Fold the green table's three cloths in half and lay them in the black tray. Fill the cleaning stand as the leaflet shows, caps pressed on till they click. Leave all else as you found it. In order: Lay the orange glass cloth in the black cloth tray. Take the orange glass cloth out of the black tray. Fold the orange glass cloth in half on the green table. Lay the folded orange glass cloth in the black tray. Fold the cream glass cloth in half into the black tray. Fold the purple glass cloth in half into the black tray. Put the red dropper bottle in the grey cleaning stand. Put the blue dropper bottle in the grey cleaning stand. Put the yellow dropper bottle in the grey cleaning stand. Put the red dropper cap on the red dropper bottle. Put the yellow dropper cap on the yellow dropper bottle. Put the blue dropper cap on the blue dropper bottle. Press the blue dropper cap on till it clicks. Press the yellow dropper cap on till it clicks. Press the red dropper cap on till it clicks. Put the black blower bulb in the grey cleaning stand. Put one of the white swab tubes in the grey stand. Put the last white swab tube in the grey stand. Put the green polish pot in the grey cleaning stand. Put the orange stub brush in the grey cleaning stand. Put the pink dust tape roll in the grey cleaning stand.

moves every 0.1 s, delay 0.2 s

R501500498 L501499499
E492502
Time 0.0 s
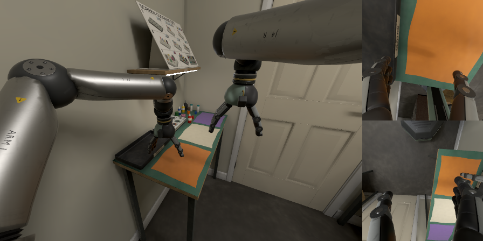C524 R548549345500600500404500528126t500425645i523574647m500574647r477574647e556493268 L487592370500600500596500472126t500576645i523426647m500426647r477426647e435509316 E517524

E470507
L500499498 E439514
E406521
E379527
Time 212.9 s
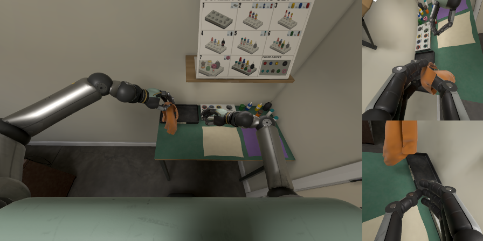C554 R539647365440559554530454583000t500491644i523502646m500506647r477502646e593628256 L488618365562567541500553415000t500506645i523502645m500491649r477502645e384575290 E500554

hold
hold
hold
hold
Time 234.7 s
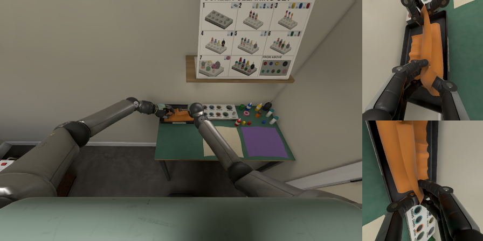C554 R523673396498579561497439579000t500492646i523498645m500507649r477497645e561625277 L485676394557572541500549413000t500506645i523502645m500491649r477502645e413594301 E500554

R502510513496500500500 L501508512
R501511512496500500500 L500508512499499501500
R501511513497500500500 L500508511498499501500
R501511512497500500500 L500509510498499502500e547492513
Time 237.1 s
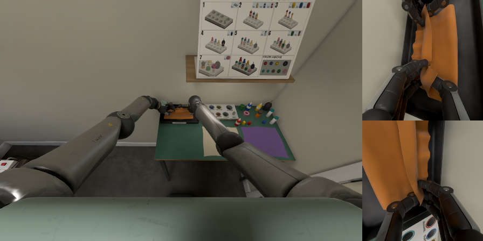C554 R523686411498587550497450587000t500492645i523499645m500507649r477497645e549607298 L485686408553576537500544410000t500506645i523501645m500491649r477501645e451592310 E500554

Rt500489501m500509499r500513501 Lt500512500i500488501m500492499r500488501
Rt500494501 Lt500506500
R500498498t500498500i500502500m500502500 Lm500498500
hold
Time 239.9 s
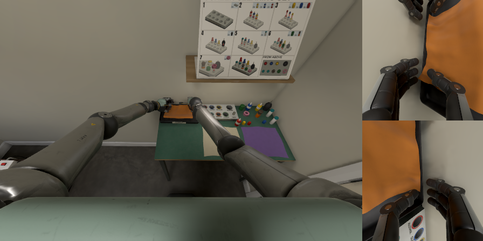C554 R524680418498575567497433575017t500482645i523517646m500517647r477517647e552610296 L482680418551559563500573431018t500519645i523483647m500483647r477483647e435592310 E500554

L500498498
hold
hold
hold
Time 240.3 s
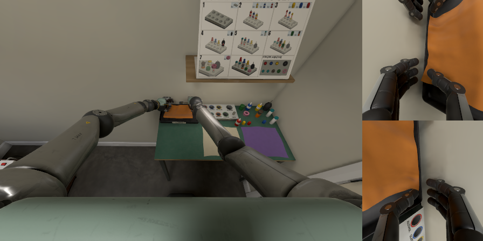C554 R524679418498575567498433574017t500482645i523517646m500517647r477517647e552610295 L482679418550560563499573431018t500519645i523483647m500483647r477483647e433590310 E500554

hold
L500497497
hold
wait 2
R500499494499500500500 L501499495498500500500
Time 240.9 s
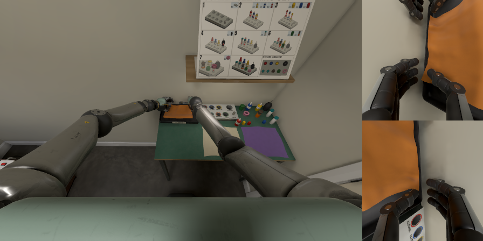C554 R524679418498575567498433574017t500482645i523517646m500517647r477517647e552610295 L481678418550560563499573432018t500519645i523483647m500483647r477483647e432590310 E500554

R498498489497500500500 L501498491496500500500
R497498484495500500500 L500498488493500500500
R495498481493500500500 L499498486491500500500
R495499480492500500500 L499498485490500500500
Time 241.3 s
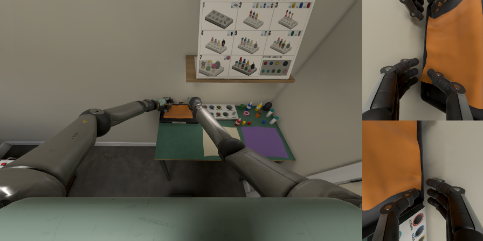C554 R523679416498576565497435576017t500482645i523517646m500517647r477517647e552612294 L482678416550561561500571429018t500519645i523483647m500483647r477483647e430589310 E500554

R494500480493500500500 L500499484490500500500
R495502480493500499500 L500501483491500500500
R495504481493500499500 L501505481491500500500
R495508485494500500500 L500509483492500501500
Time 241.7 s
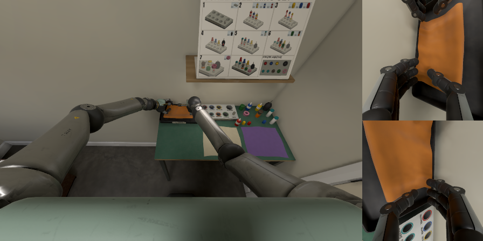C554 R521679408498582557497443582017t500482645i523517646m500517647r477517647e552615290 L481678410550569552500560420018t500519645i523483647m500483647r477483647e426584312 E500554

R497511490495500500500 L500512488494500501500
R500511494496500500500 L501512493496500500500
R501508498 L501509497498500500500
R501504499 L501504498
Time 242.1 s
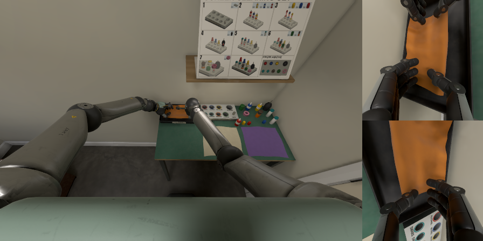C554 R519683402499587548497451587017t500482645i523517646m500517647r477517647e551616289 L481683404550575544500550414018t500519645i523483647m500483647r477483647e425584312 E500554

hold
hold
R500499498
hold
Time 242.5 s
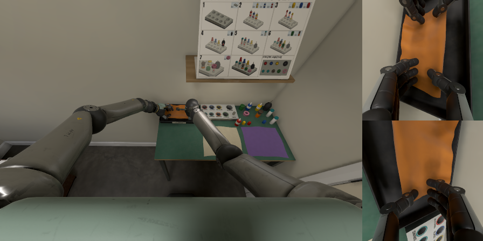C554 R519686401498588547497453588017t500482645i523517646m500517647r477517647e550615289 L481686403550576542500549413018t500519645i523483647m500483647r477483647e428586311 E500554

hold
R501499497 L501499497
R501499495 L501499494
R501499494 L500499492
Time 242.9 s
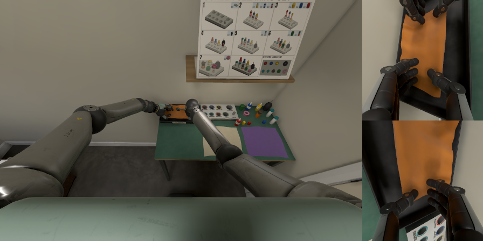C554 R519686401498588547497453588017t500482645i523517646m500517647r477517647e550615290 L481686403550576542500549413018t500519645i523483647m500483647r477483647e428586311 E500554

R500498493 L499498492
R501498493 L500498492
R501499493 L501498492
R501499493 L501499491
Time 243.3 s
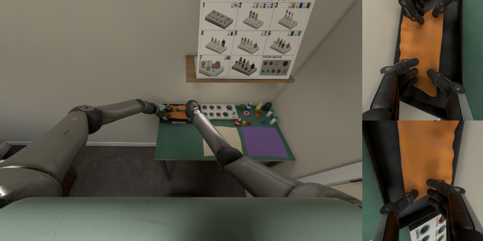C554 R519686399498588547497453588017t500482645i523517646m500517647r477517647e551617288 L481686401550576542500549413018t500519645i523483647m500483647r477483647e425586311 E500554

R501499493 L501499492
R501499494 L500499493
L500500494
R500499498
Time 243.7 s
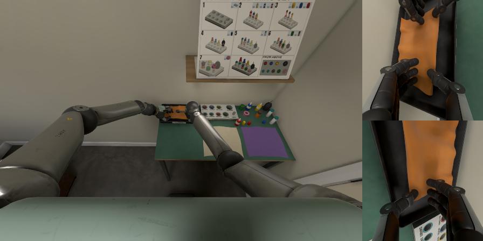C554 R519686396498588547497453588017t500482645i523517646m500517647r477517647e552619285 L482686398550576542500549413017t500518645i523483647m500483647r477483647e421585310 E500554

hold
hold
Rt500499500 Lt500502501
hold
L501500498500500500500
R500500499 Lt500503500
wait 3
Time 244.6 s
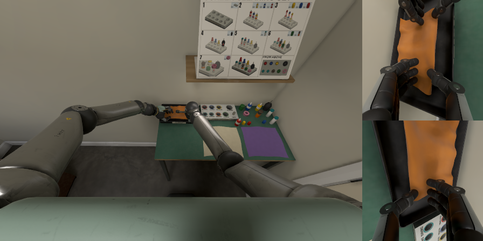C554 R519686396498588547497453588017t500482645i523517646m500517647r477517647e552620284 L482685397550576542500548412018t500518645i523483647m500483647r477483647e420585310 E500554

R501496499t500498500i500501500m500501500 L500488497501500501500e495490502
R501493499t500494500i500504500m500504500r500504500 L500476496502500503500t500507500i500496500m500496500r500496500e488480504
R501489499t500491500i500508500m500508500r500508500 L500472498503502506500t500508500i500493500m500493500r500492500
R501486499t500490500i500510500m500510500r500510500 L501478496503505509500t500509500i500490500m500490500r500489500
R502486498t500489500i500512500m500511500r500512500 L501483495503508512500t500510500i500488500m500489500r500488500
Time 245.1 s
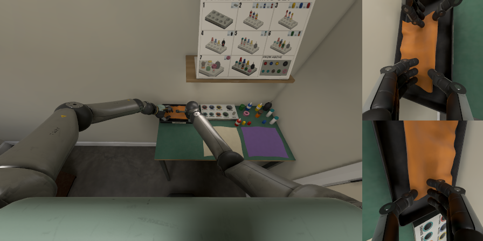C554 R519685396498588547497453588020t500480645i523518646m500518647r477518647e552620284 L481681397548576543499549413021t500521645i523482647m500482647r477483647e417580311 E500554

R502487499t500491500i500510500m500510500r500510500 L501487493503511514500t500509500i500490500m500490500r500490500
R502489499 L501489492504512515500
R502489498499500500500r500503500 L501490490504511515500
R502490496m500501500 L500491489503511514500
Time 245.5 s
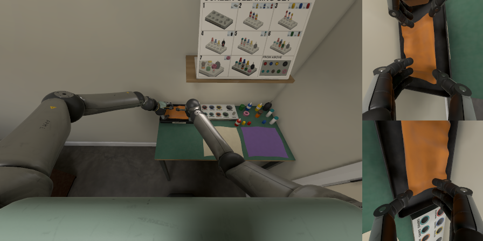C554 R519680396498588547497453588043t500469645i523530647m500530647r477530647e553620284 L481673395540582541480552417043t500531645i523470647m500471647r477470647e416571313 E500554

R502490495498500500500 L499492488503511514500e510482507
R503491493 L500493487504511515500e512482507
R504490492498500500500 L501494487504511515500e512489506
R505491491498500500500 L501495487503511514500e508496503
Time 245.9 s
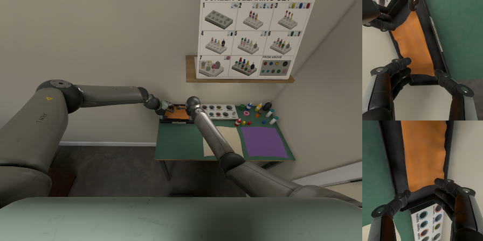C554 R520675395498589545497455589049t500466645i523533647m500533647r477533647e554621283 L481670391528587540455549425049t500534645i523467647m500467647r477467647e418563316 E500554

R504491490498500500500 L501496487503511514500
R504492488498500500500 L500497488503511515500
R504492487498500500500 L500498489503512514500
R504493487498500500500 L501499489502514511500e507499502
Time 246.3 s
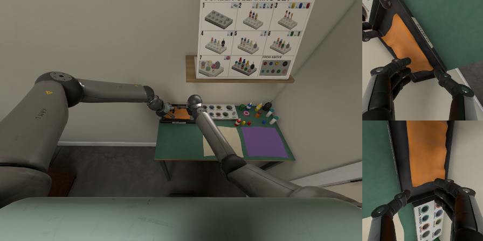C554 R521672391498590543497457590049t500466645i523533647m500533647r477533647e555622281 L481668386516590541434541437050t500535645i523467647m500467647r477467647e421559318 E500554

R504494487498500500500 L499499490500515509500e501503500
R503496487498500500500 L498499490498516508500e503499501
R503496488498500500500 L499499490498517507500
R503498488497501499500 L500499490498517507500e500499500
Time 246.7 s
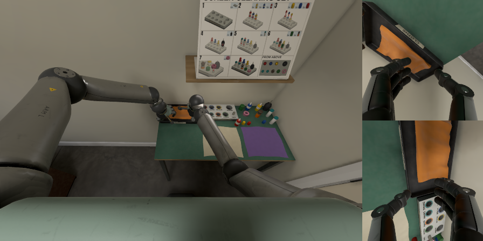C554 R523669386498592540497460592049t500466645i523533647m500533647r477533647e556625278 L480668381508591541416528454050t500535645i523467647m500467647r477467647e423557319 E500554

R502499488497501499500 L500499490498516507500e500501500
R501498489497500500500 L500499490498516507500
R501499488496500500500 L500499490498517507500
R501498488496500500500 L500499491498517507500e501501500
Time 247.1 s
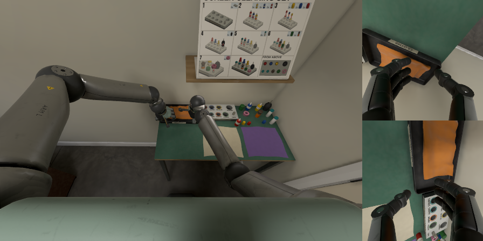C554 R524668381499593537497463593049t500466645i523533647m500533647r477533647e558626276 L480668377508593536404517477050t500535645i523467647m500467647r477467647e423555319 E500554

R501499487496500500500 L500499491498516507500e501503500
R501499487496501500500 L500499490498517507500e504501501
R501499487497501500500 L500499490498517507500e501502500
R501499487497500500500 L501499490498517507500e504502501
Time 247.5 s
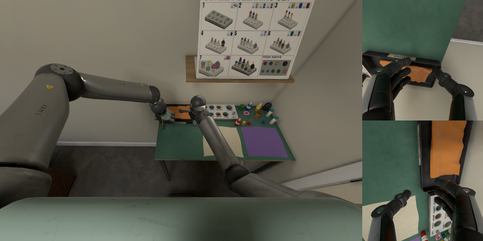C554 R524668376499595531497469595049t500466645i523533647m500533647r477533647e558627274 L480668373507595532400506502050t500535645i523467647m500467647r477467647e424554319 E500554

R501500488496500500500 L501499490498516507500
R501499488496501500500 L501498491498517506500
R501499488496501500500 L500499491497517505500e501503500
R501500488496500500500 L500500490497517505500e501506500
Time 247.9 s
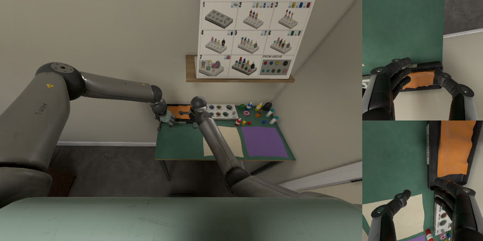C554 R525668371499597526498474597049t500466645i523533647m500533647r477533647e558628272 L480667369504596527404496528050t500535645i523467647m500467647r477467647e425553319 E500554

R500500488497500500500 L500501490497518504500e504500501
R499501489497501500500 L501501491497518503500e504496501
R499503488496501500500 L501502491496517503500e504502501
R499504488496500500500 L501503490496517504500e502508500
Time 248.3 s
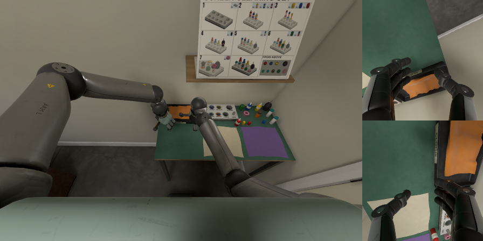C554 R525669365500598521498479598049t500466645i523533647m500533647r477533647e558629270 L480668365503598522415491553050t500535645i523467647m500467647r477467647e425554319 E500554

R499504489496500500500 L501503491497518504500
R498504489496501500500 L500503491497518503500
R498505489496501500500 L501504490496517503500
R498505489497500500500 L501504490497517504500e507505501
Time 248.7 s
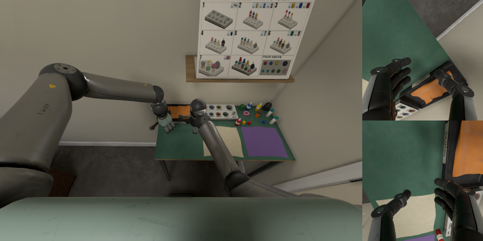C554 R524670361500599515499485599049t500466645i523533647m500533647r477533647e557629268 L480669362503599515433491574050t500535645i523467647m500467647r477467647e426554320 E500554

R498505489497500500500 L501504490497518504500e504509500
R498505489497500500500 L501504490496517503500e507505501
R498505489497500500500 L501505489496517502500e509501502
R499505489497500500500 L501505489496518501500e509499502
